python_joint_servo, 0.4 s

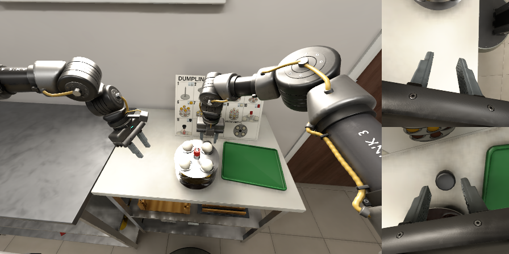R joints 103 -5 -126 70 -58 23 -13, 588 -29 58, 1 0 -100, 2 -100 0, 50. L joints 108 46 -108 120 -61 18 -117, 446 212 143, -8 -34 -94, -97 24 0, 38. Torso joints 745. Base. Camera 132 8 584, 71 7 -70, 9 -100 0
right.servo_j([1.794, -0.090, -2.196, 1.228, -1.018, 0.408, -0.220])
right.gripper.move(0.050)
left.servo_j([1.883, 0.796, -1.884, 2.096, -1.066, 0.314, -2.035])
left.gripper.move(0.038)
torso.move(0.745)
base.move(0.000, 0.000, 0.000)

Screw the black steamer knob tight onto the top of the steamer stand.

right.servo_j([1.762, -0.100, -2.211, 1.194, -1.007, 0.405, -0.236])
left.servo_j([1.883, 0.792, -1.885, 2.092, -1.067, 0.316, -2.035])
